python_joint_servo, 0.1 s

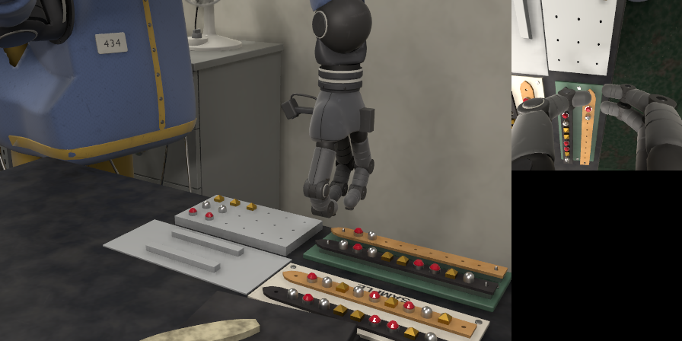R joints 118 25 -121 98 -68 22 58, 802 -113 46, 1 0 -100, -22 98 -1, 14, tips 0 -20 160, 15 17 160, -15 17 160. Torso joints 444. Base. Camera 1313 -801 396, -66 68 -32, 72 70 0
arm.servo_j([2.067, 0.430, -2.111, 1.716, -1.192, 0.379, 1.018])
arm.gripper.move(0.014)
arm.move_thumb(0.000, -0.020, 0.160)
arm.move_index(0.015, 0.017, 0.160)
arm.move_middle(-0.015, 0.017, 0.160)
torso.move(0.444)
base.move(0.000, 0.000, 0.000)

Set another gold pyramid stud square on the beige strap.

arm.servo_j([2.092, 0.485, -2.103, 1.847, -1.188, 0.356, 1.018])
arm.move_thumb(0.000, -0.019, 0.159)
